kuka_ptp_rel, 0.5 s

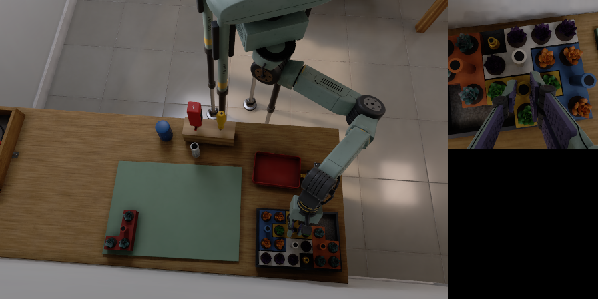R joints -46 89 71 106 98 89 -32, 782 -93 83, 35 -18 -92, -46 -89 0, 18. Torso joints 616. Base. Camera 805 -344 1085, -33 10 -94, 28 96 1

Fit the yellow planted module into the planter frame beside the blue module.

PTP_REL {A1 -0.06, A2 -0.15, A3 0.07, A4 -0.08, A5 0.03, A6 -0.17, A7 0.13}
GRIP(33.5)
